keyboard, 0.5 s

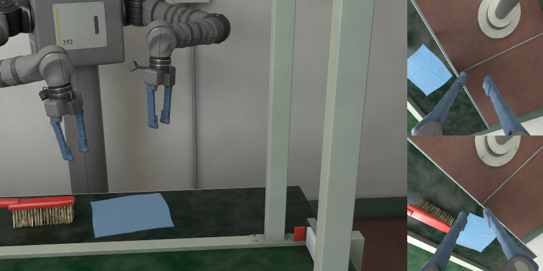R -363 512 1316, 11 99 3, 53 -9 84, 42. L -139 469 1452, -6 100 -1, 53 4 84, 42. Camera 649, 0 34 94, 100 1 0

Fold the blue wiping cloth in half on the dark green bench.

R> d51 f50 s31 k4 q28 l7 x18 L> a15 f75 s92 i1 q28 j4 x18
